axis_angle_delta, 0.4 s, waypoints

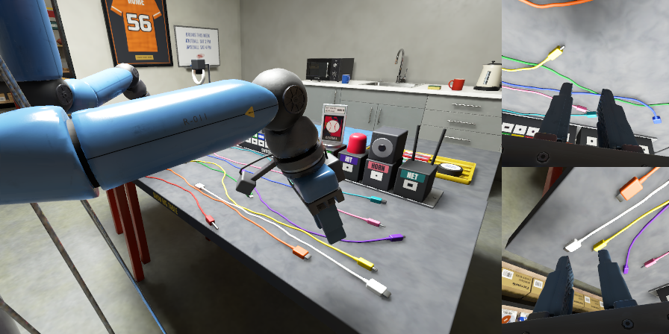R 401 -278 124, 38 -18 -91, 43 90 0, 30. L 381 469 124, 41 9 -91, -22 98 0, 30. Base. Camera 94 -487 377, 54 75 -39, 81 -59 -1

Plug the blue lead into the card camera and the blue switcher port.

right position: -0.1 0.0 0.0
left position: -0.1 0.0 0.0
base: 7.2 6.0 3.5
